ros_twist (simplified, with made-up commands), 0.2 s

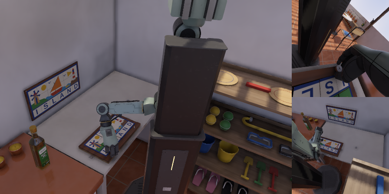R -10 327 45, 0 1 -100, -93 -36 0, 27, tips 19 33 149, 31 79 149, 8 79 150, -14 49 79. Base. Camera -954 224 1145, 81 -6 -59, -1 -100 8

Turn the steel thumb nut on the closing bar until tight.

twist: {linear: {x: 0.001, y: 0.001, z: -0.004}, angular: {x: -0.02, y: -0.02, z: 1.74}}
gripper: {position: 0.023}
thumb: {thumb_x: 0.000, thumb_y: 0.019, thumb_z: 0.000}
index: {index_x: 0.000, index_y: -0.010, index_z: 0.005}
middle: {middle_x: 0.005, middle_y: -0.020, middle_z: 0.000}
ring: {ring_x: 0.000, ring_y: 0.000, ring_z: 0.000}
cmd_vel: {linear: {x: 0.000, y: 0.000}, angular: {z: 0.00}}
